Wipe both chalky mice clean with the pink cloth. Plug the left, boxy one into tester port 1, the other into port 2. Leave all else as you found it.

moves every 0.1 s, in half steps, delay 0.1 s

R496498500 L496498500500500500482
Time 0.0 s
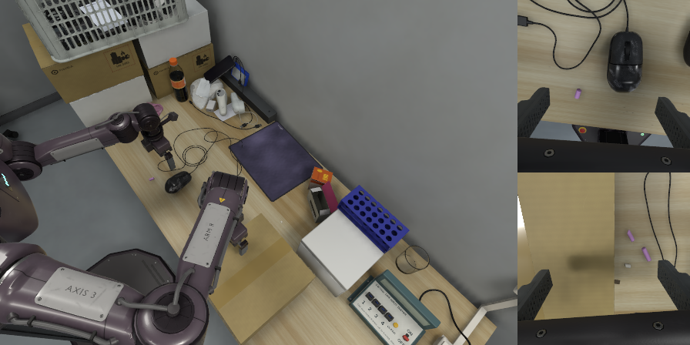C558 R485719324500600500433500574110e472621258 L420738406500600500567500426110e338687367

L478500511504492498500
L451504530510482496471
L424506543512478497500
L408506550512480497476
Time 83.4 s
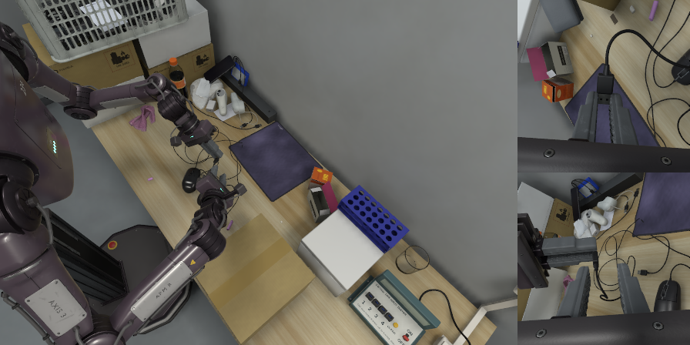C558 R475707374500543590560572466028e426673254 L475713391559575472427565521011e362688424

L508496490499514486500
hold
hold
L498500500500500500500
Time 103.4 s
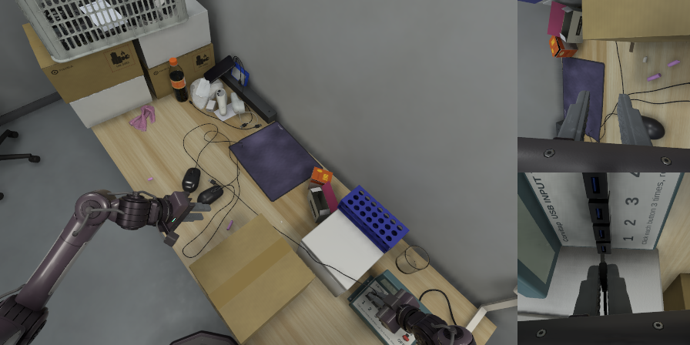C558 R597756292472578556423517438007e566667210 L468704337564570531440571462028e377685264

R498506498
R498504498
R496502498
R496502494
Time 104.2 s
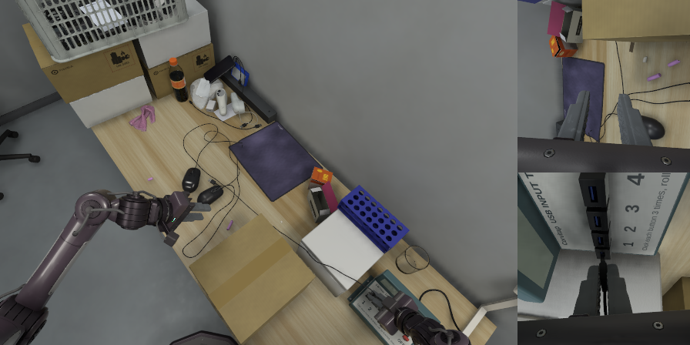C558 R596757292472577557423518438007e566668209 L468704337564570531440571462028e377685265

R498502494480500507500
R498504496474500509500
R498504498472500509500
R498506498480502505500
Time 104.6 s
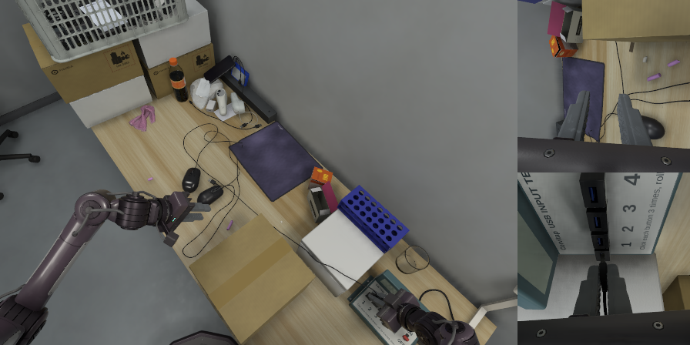C558 R597757292468583546423505437007e569664221 L468704337564570531440571462028e377685264

R496508498
hold
hold
hold
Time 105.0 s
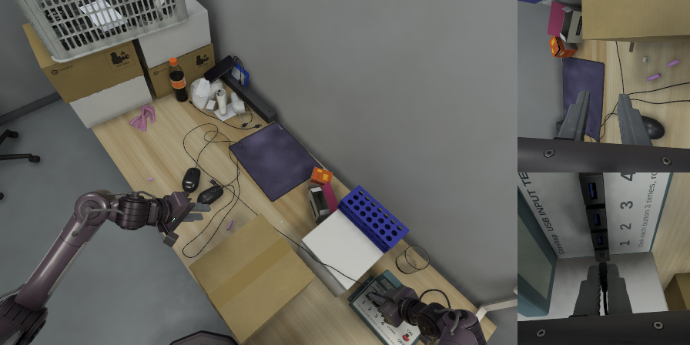C558 R597757292466584542422500437007e569664223 L468704337564570531440571462028e377685264

hold
R496504498
R496500498
R498500498
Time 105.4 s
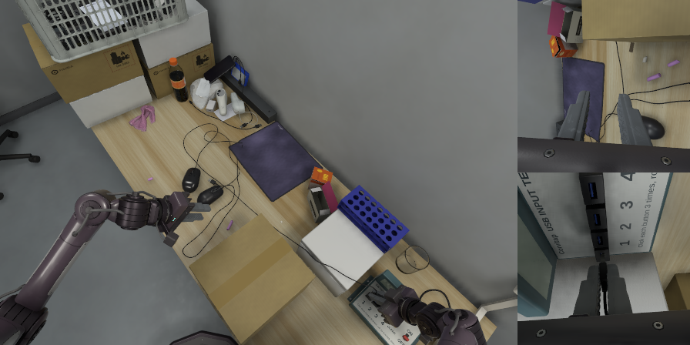C558 R597757292467585542422500437007e569664223 L468704337564570531440571462028e377685265

hold
hold
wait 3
R498502498
R498504498
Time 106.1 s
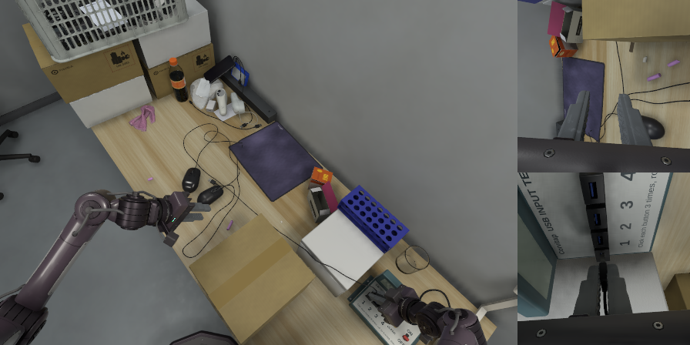C558 R597757292466585541422500437007e569664223 L468704337564570531440571462028e377685264

hold
hold
hold
R498502498
R498500498
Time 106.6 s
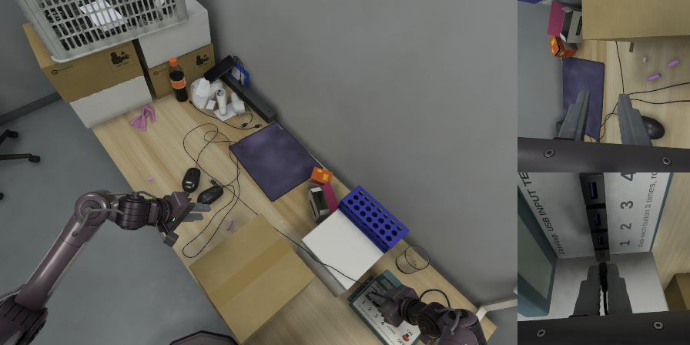C558 R597757292466584542422500437007e569664223 L468704337564570531440571462028e377685265

R498498498
hold
hold
R498500496
hold
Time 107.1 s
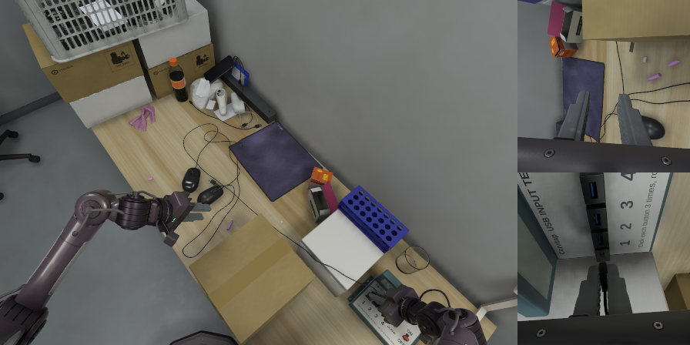C558 R597757292467585542422500437007e569664223 L468704337564570531440571462028e377685265

hold
R498504498
hold
R498506498
hold
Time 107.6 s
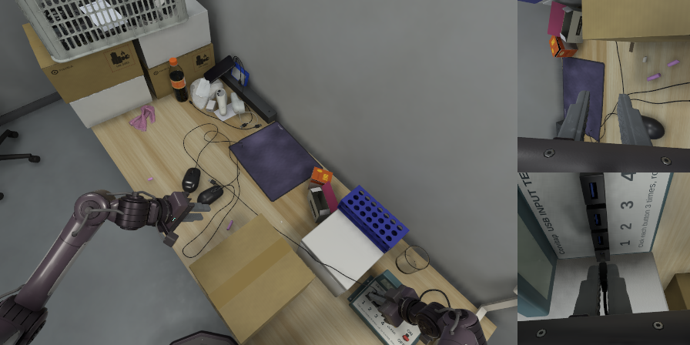C558 R597757292466584542422500437007e570663224 L468704337564570531440571462028e377685264

hold
R498500498
R498494498
hold
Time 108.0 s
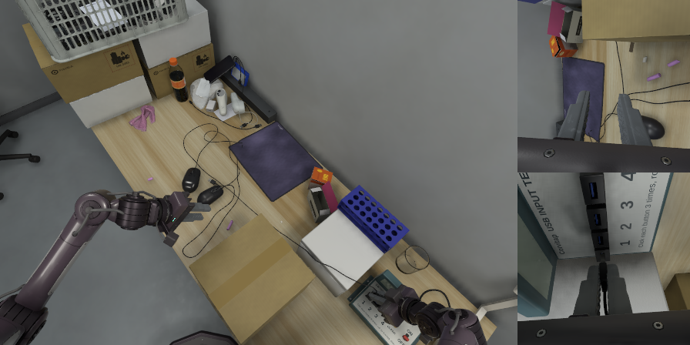C558 R597757292467585541422500437007e570664223 L468704337564570531440571462028e377685265

hold
hold
hold
hold
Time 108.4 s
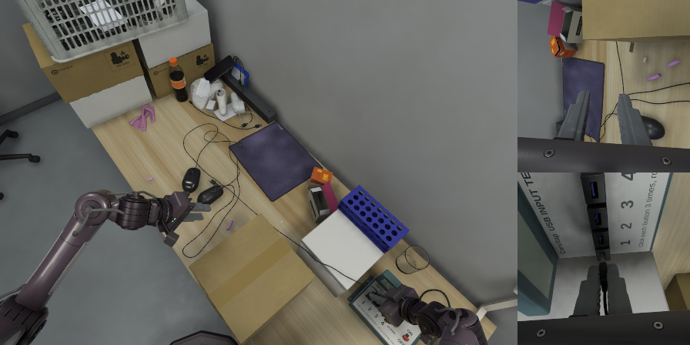C558 R597757292467585541422500437007e570664222 L468704337564570531440571462028e377685264

hold
hold
R496500498
hold
R496500498
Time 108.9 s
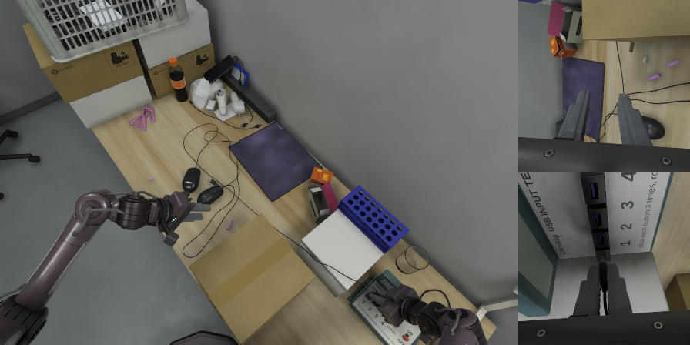C558 R597757292467585541422500437007e570664222 L468704337564570531440571462028e377685264

R496502498
R496504498
hold
hold
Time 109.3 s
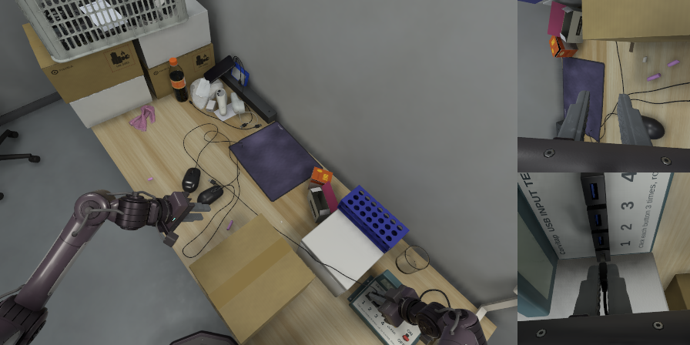C558 R598757292467585542422500437007e570664223 L468704337564570531440571462028e377685264

R496500498
R496496496
hold
hold
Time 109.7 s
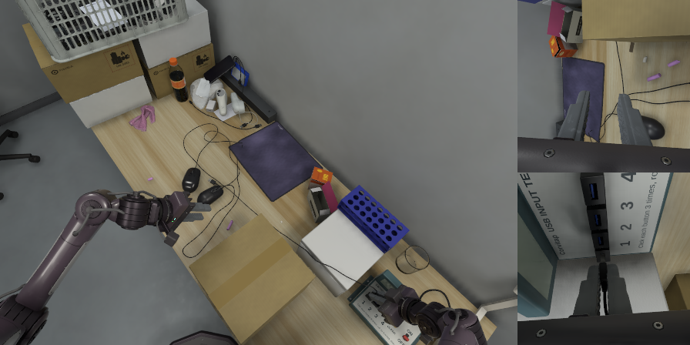C558 R597757292467585541422500437007e570664222 L468704337564570531440571462028e377685265

R496498498
hold
R496502498
R496504498
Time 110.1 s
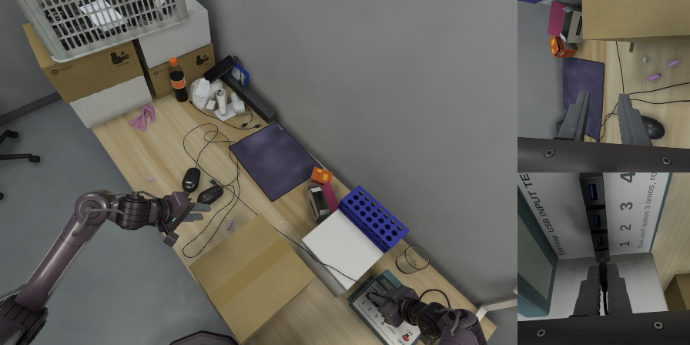C558 R597757292467585541422500437007e570664222 L468704337564570531440571462028e377685264

hold
hold
R496498500510500496500
R494492500520498493500
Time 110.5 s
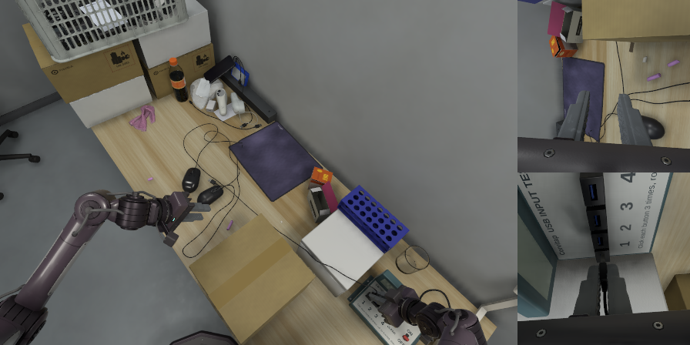C558 R597757292468584543422502437007e569664220 L468704337564570531440571462028e377685265

R494492500526498491500
R494492500524498491500
R494500498514500495500
R496504498
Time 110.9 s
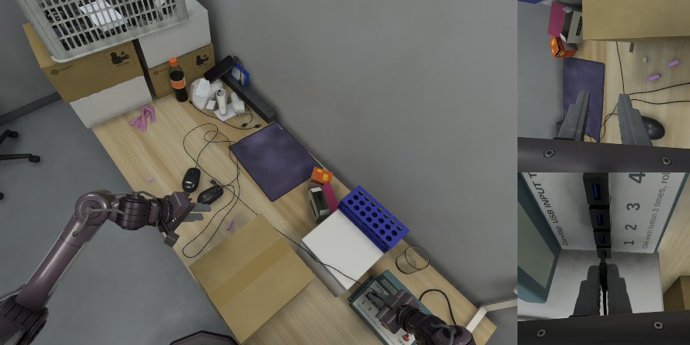C558 R597757292471578556424517438007e567667211 L468704337564570531440571462028e377685264

hold
R498500498
R496500494500500498500
R496500492
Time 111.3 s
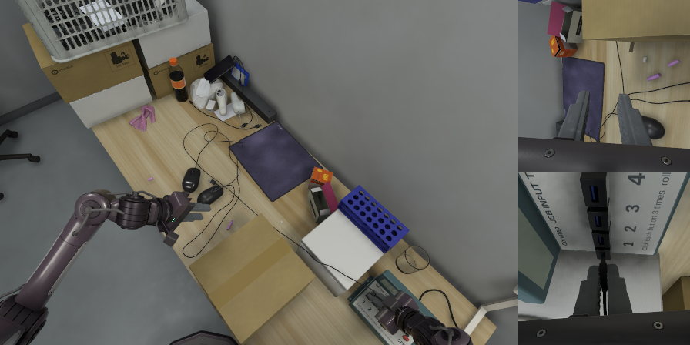C558 R597757292472578556424517438007e566667210 L468704337564570531440571462028e377685265

R498500488
R498502488498500502500
R498502492490500506500
R498502494480500507500
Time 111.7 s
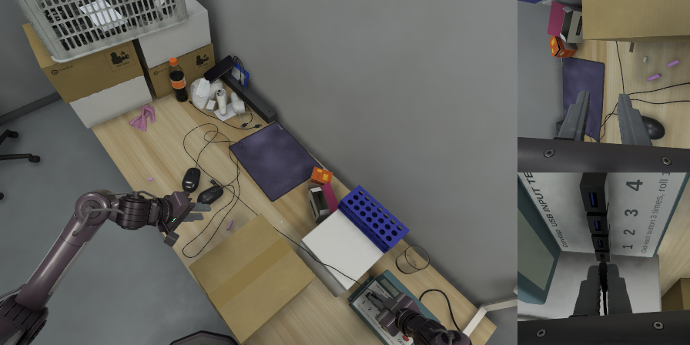C558 R597757291471578555423515438007e567667211 L468704337564570531440571462028e377685264

R498502496472502509500
R498502498472502509500
R498502498482500505500
R496502496
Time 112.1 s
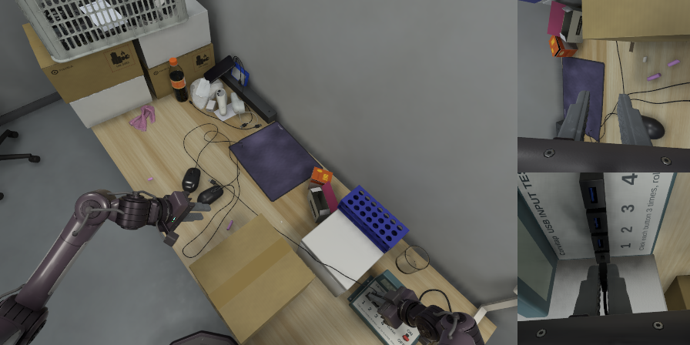C558 R597758292467584543422501437007e569664220 L468704337564570531440571462028e377685264

R496502496
R496500496498500500500
hold
hold
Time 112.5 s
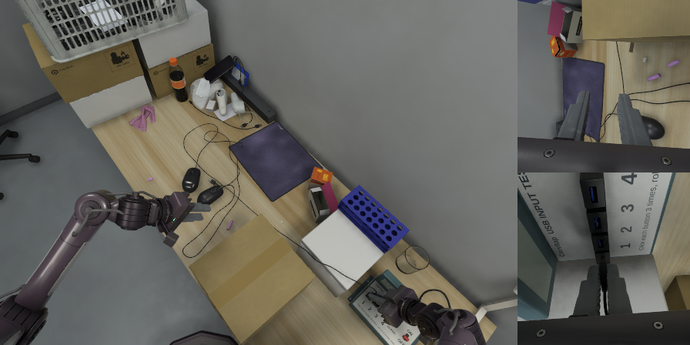C558 R597758292467585542422500437007e570664223 L468704337564570531440571462028e377685264

R496506496
R496510498
R496514498
R496516498
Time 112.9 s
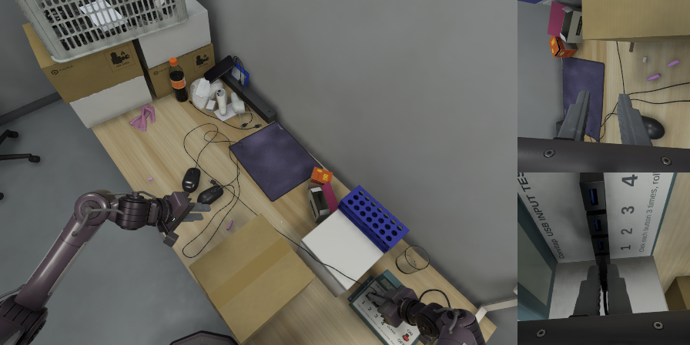C558 R597759292466585542422500437007e569663224 L468704337564570531440571462028e377685264

R496520498
R496524498
R496518498
hold
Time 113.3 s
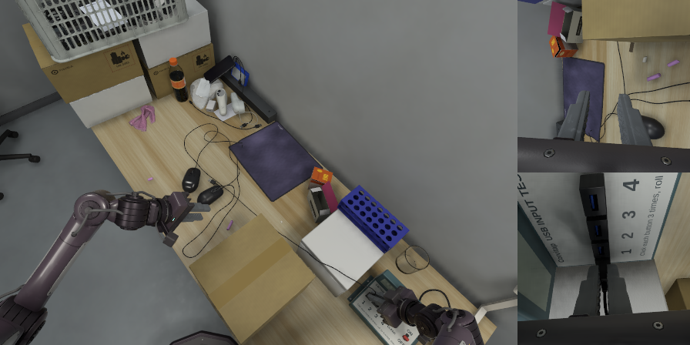C558 R597760292466584542422500437007e569663228 L468704337564570531441571462028e377685265

hold
hold
R496506498
R496498498
R496496498
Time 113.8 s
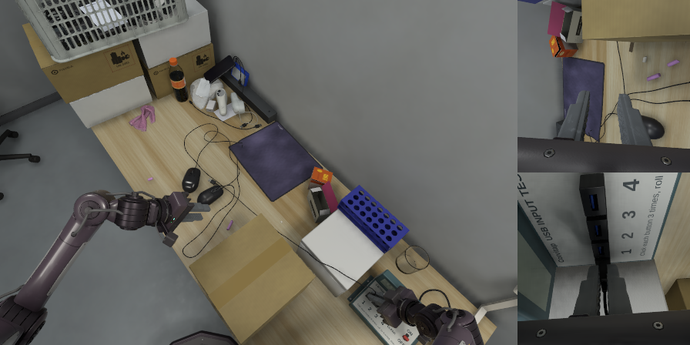C558 R597760292466585542422500437007e569664226 L468704337564570531440571462028e377685265

hold
R496494498
hold
hold
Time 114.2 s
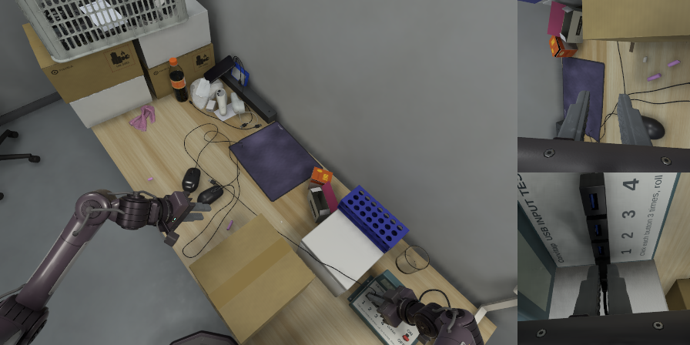C558 R597760292467585541422500437007e569664225 L468704337564570531440571462028e377685264

R498494498500500500519
hold
hold
hold
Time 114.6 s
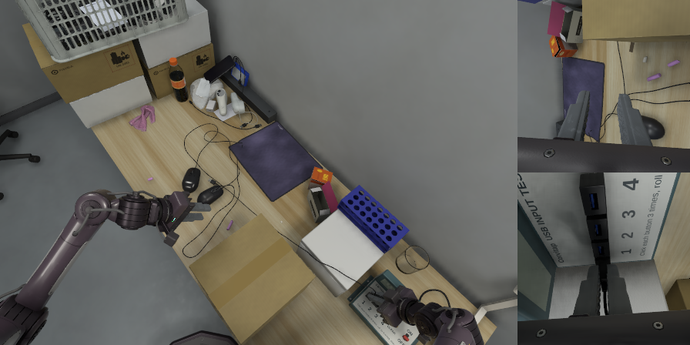C558 R597760292466585541422500437007e569664225 L468704337564570531440571462028e377685264

hold
hold
hold
hold
hold
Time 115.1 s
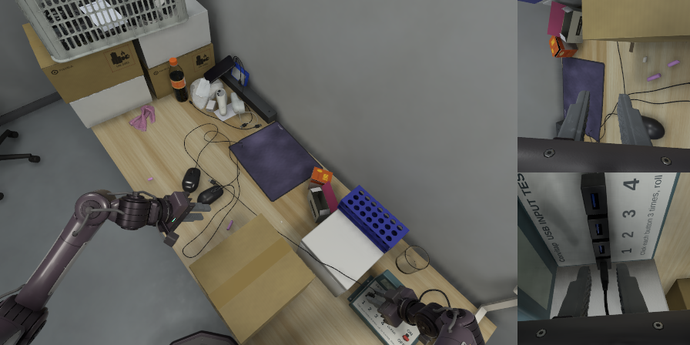C558 R598760292467585541422500437026e569663225 L468704337564570531440571462028e377685264

R494498498
hold
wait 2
R505474486 L492508510492488506500
R513450475e510490462 L487518521483478513500
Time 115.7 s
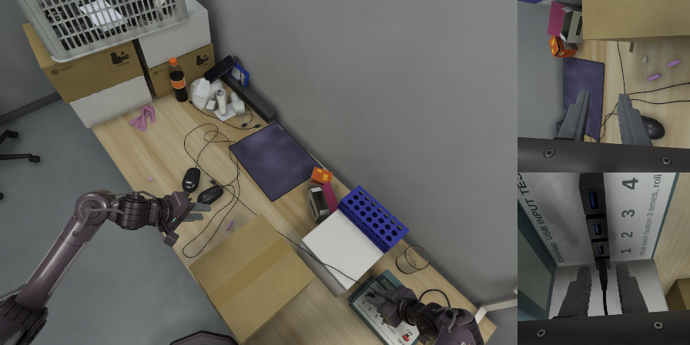C558 R597759292466585541422500437026e570663223 L468704337563571531440570461028e378685265

R515434467e512482446 L479530527481474515500
R509430464e519468439 L471542529481472515500
R500422460e523450425 L465552531481474517500
R492418458e521436421 L461558532483474515500
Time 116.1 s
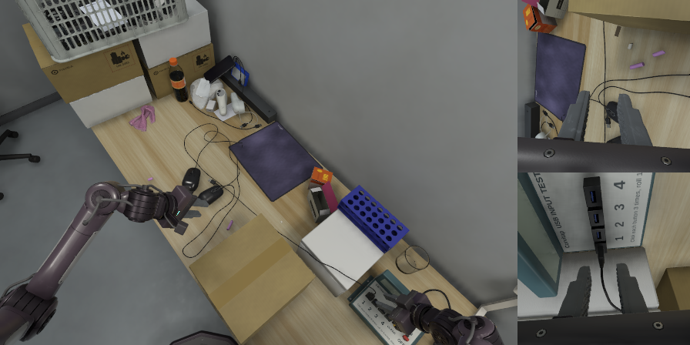C558 R601745285467585541422500437026e574656208 L464712344548582531443556440028e383683272

R486416457e513444428 L457566532483474515500
R486416459502498500500e502460440 L453572532481474515500
R489434482508488494500e504466462 L451576532481474515500
R488458511514478489500e507472486 L451578530481472517500
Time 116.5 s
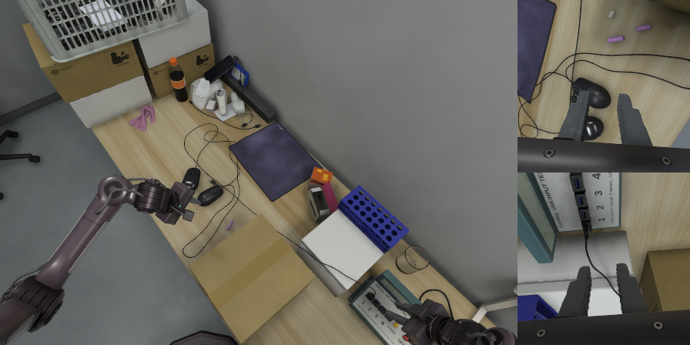C558 R599729277467585541422501437026e575648196 L456725351534590528450542425028e385682274

R483470531519474485500 L453576524481472517500
R476470537519472483500 L457572520483474515500
R464468537519472483500 L459566512483474515500
R454464540519474483500 L462558504483474515500
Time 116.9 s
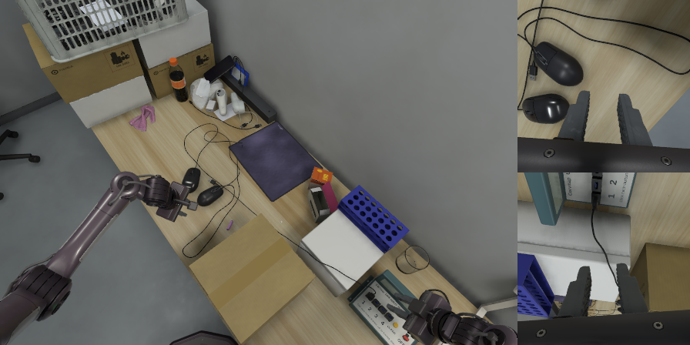C558 R596721283468583546436517425026e575644193 L446743357517597519463525411028e388680279

R446464542519474485500 L470548495481474515500
R440466546521472485500 L478538489483474515500
R434466549521472485500 L488522490490484512500
R428466551519474483500 L494506494496494504500
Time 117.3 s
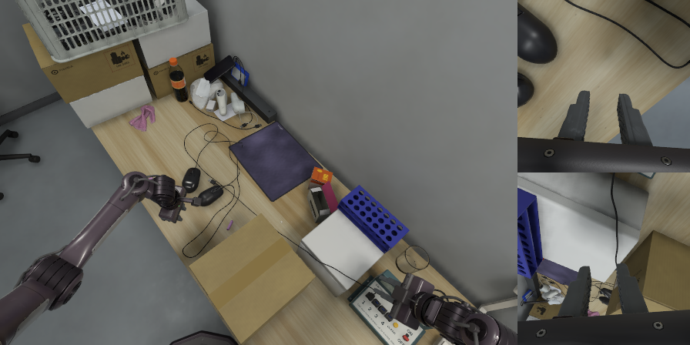C558 R585714293468580551456535417026e574646191 L439754356503600508479508403028e395677284

R422466551519474483500 L498498498
R418466551521472485500
R414466552521472485500
R412468554519474483500e519482531
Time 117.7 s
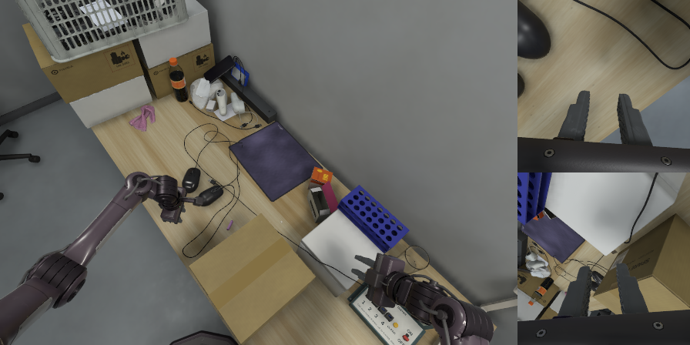C558 R566706306467576556482554417026e575646194 L439755356501600506482506402028e396677284

R410470552519474483500e520480537
R408472550519472485500
R408474548521472485500
R408476546521474483500
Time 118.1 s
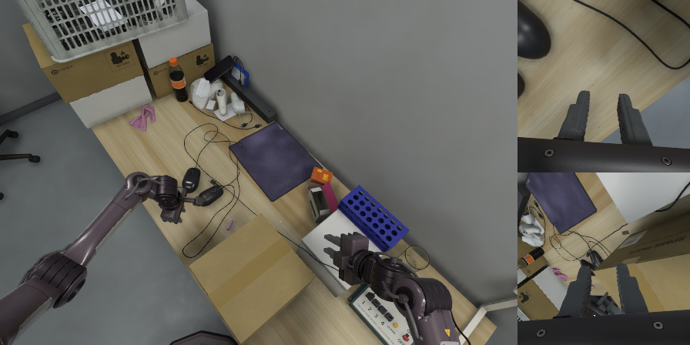C558 R547700318464572559506565425026e579643203 L439755356501600506482506402028e396677284

R408478544519474483500
R408478542519472483500
R408482540521472485500
R412486538521472485500
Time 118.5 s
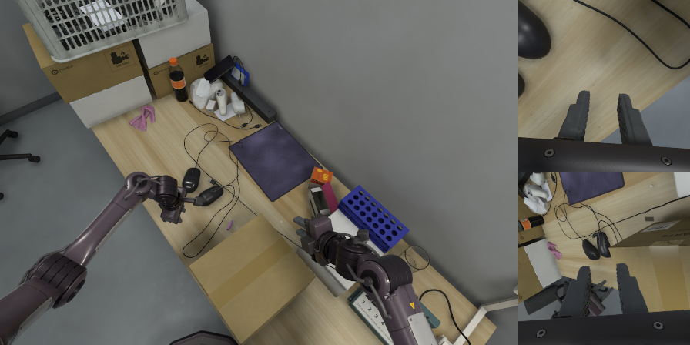C558 R527696328460568562530573439026e577652215 L439755356501600506482506402028e396677284

R417490533519474483500
R421492529519474483500
R425496525519472485500
R431500521519472485500
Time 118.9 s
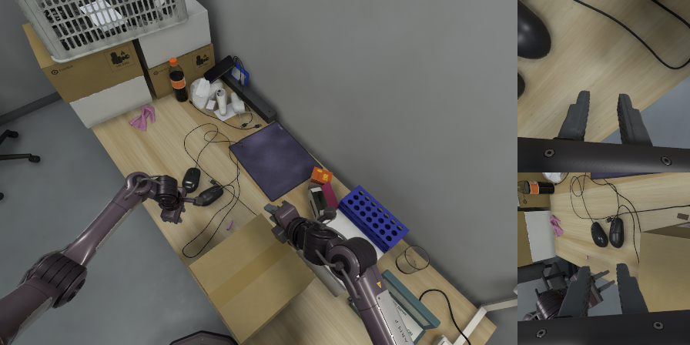C558 R509694336455564563550576458026e571661226 L439755356501600506482506402028e396677284

R437504513519474483500
R444508508521474483500
R454512502521474485500
R462516496519472485500
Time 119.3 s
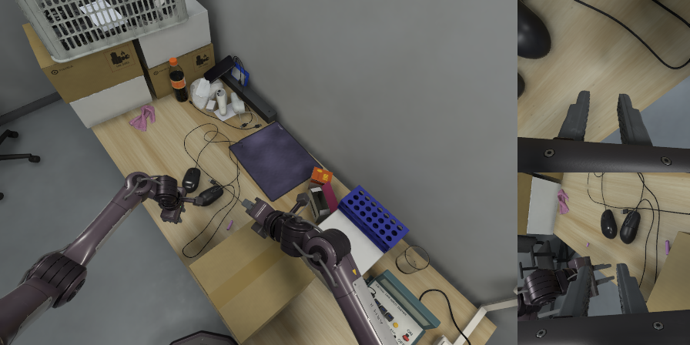C558 R497696339451561562564573478026e568664231 L439755356501600506482506402028e396677284

R470522489519472483500
R479526485519474485500
R489518488512484491500
hold
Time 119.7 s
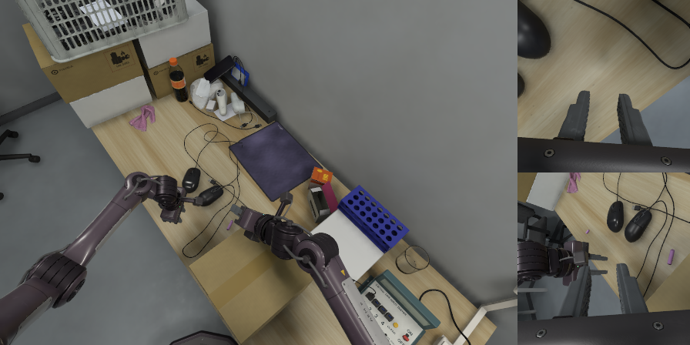C558 R490700338446559560575566503026e567665231 L439755356501600506482506402028e396677284

hold
hold
R498498498
hold
R500498498
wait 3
B501502498
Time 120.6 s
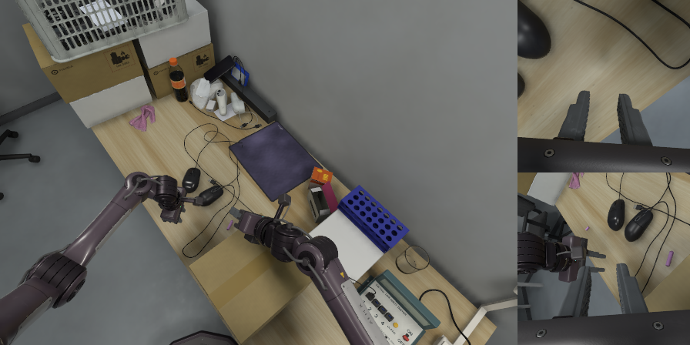C558 R490701337445558560576565506026e567665230 L439755356501600506482506402028e396677284

B507509491
B515519481
B522529470
B529537462
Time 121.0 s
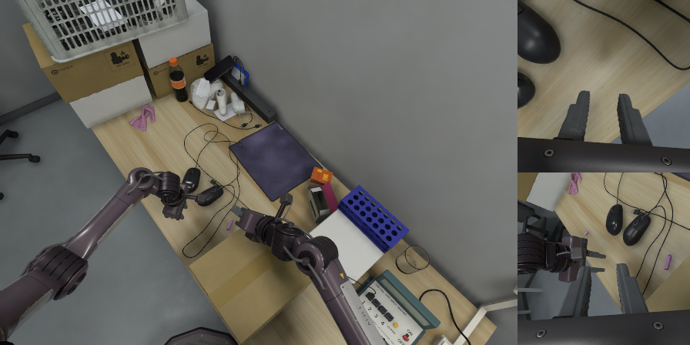C558 R491701340447558562576565503026e564665231 L441755361501600506478506403028e395677290

B534543455
B538547451
B539548449
B538547449
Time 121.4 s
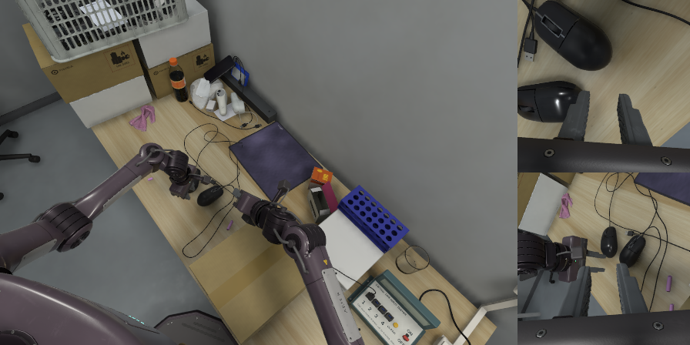C558 R492701353457558569576565492026e551665234 L445755381502600506464506407028e391677314

B536544452
B532539458
B526533466
B519524474
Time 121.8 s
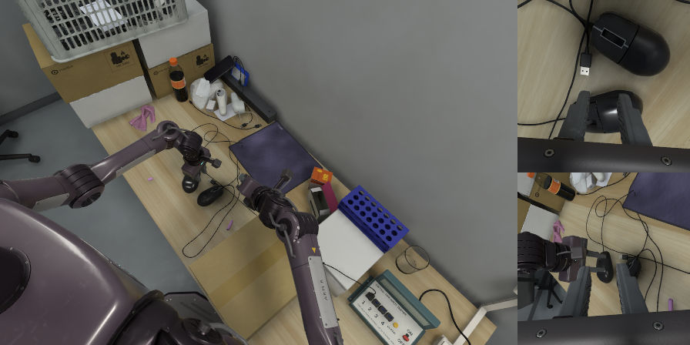C558 R497702366468558574573565481026e535665239 L455756400503600505451506413028e391677346

B511514484
hold
hold
hold
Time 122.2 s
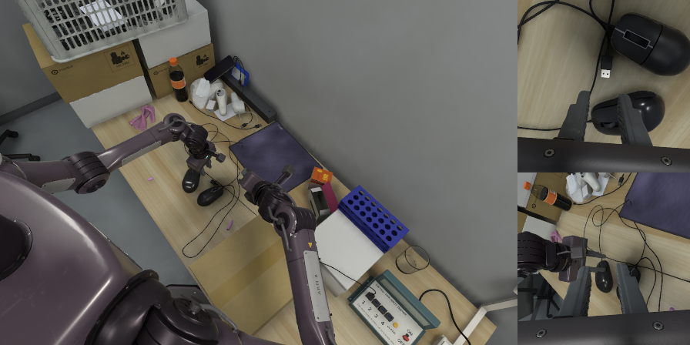C558 R498701367470558576573565479026e533665240 L457755403503600505448506415028e391678351

hold
hold
hold
hold
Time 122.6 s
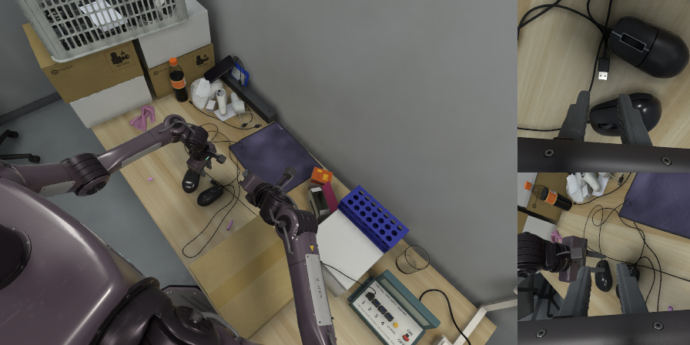C558 R498701367470558576573565479026e533665240 L457755403503600505448506415028e392677351

hold
hold
hold
R500520500 L502520502
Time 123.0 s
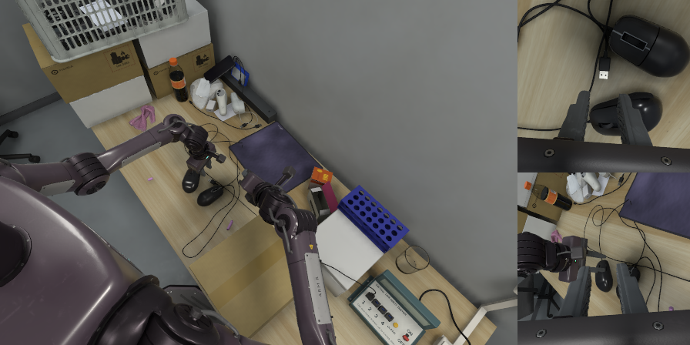C558 R498701367470558576573565479026e533665240 L457755403503600505448506415028e391677351

R500540500 L506538506
R500530500 L502528504
R498510498
L498498498
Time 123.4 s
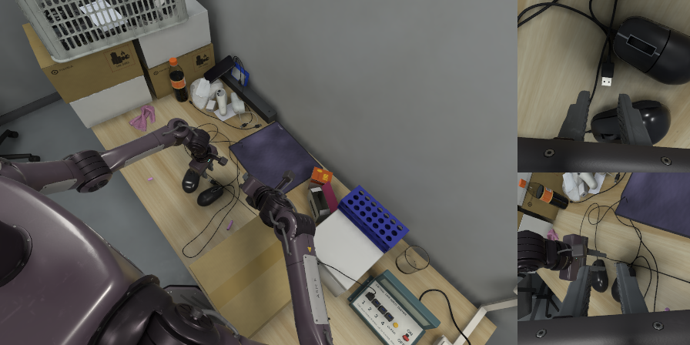C558 R499707368470558576573565479026e532666240 L458761404503600505448506415028e393676352

hold
hold
R500498500 L496516500500500500494
L494536500500500500488
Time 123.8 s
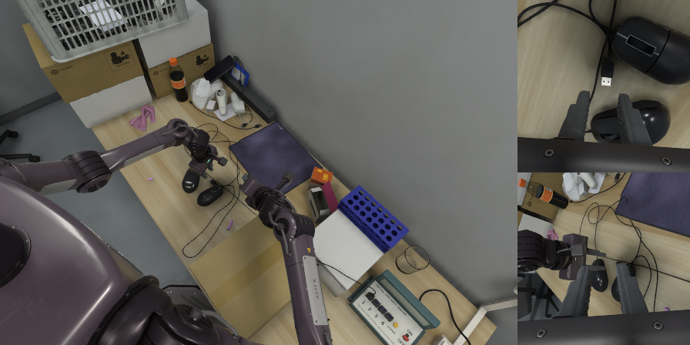C558 R499707367470558576573565479026e532666240 L458762404503600505448506415028e394676352

L494544500
L494538500
L494522498
L496506498
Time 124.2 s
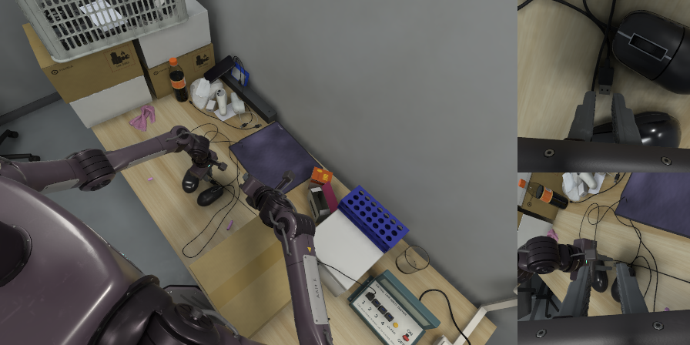C558 R499707367470558576573565479026e532666240 L457770404503600505448506415016e396675352

L498506498
L498510498
L498512498
L498512498
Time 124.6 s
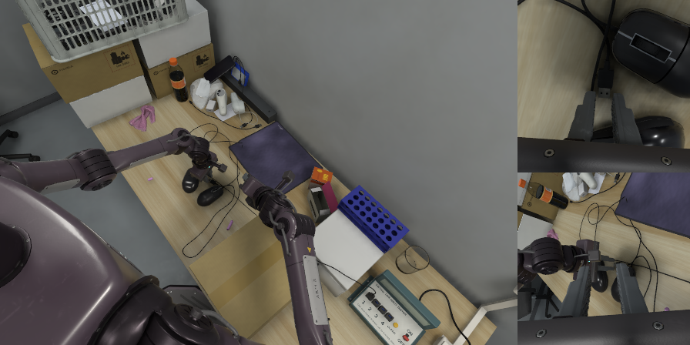C558 R499707367470558576573565479026e532666240 L457773404503600505448506415016e398674352

L498506498
L498500498
hold
hold
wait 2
